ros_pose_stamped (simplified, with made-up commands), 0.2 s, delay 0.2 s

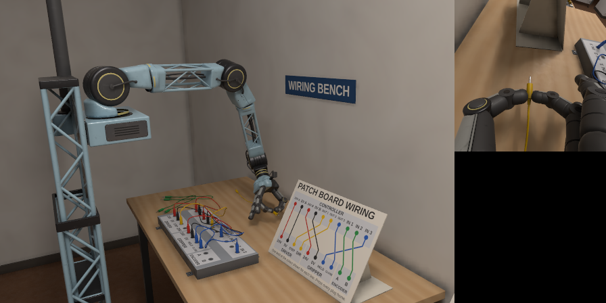R 705 -28 64, -12 -73 -67, -99 3 15, 5, tips 0 -16 158, 30 95 176, 0 12 159, -30 103 174. Base. Camera -149 -1488 765, 39 89 -24, 91 -41 -5
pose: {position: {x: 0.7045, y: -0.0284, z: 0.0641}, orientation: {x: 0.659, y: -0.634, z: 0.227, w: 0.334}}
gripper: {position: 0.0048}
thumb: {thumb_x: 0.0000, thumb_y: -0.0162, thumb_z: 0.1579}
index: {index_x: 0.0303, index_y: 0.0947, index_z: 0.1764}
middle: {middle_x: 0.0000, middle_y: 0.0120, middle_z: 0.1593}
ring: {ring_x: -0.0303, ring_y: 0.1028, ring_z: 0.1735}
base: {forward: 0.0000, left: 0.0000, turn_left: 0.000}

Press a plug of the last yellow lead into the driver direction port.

pose: {position: {x: 0.6980, y: -0.0257, z: 0.1638}, orientation: {x: 0.661, y: -0.642, z: 0.214, w: 0.324}}
gripper: {position: 0.0000}
thumb: {thumb_x: 0.0000, thumb_y: -0.0071, thumb_z: 0.1525}
index: {index_x: 0.0303, index_y: 0.0945, index_z: 0.1764}
middle: {middle_x: 0.0000, middle_y: -0.0016, middle_z: 0.1513}
ring: {ring_x: -0.0303, ring_y: 0.1074, ring_z: 0.1707}
base: {forward: 0.0001, left: 0.0000, turn_left: 0.000}
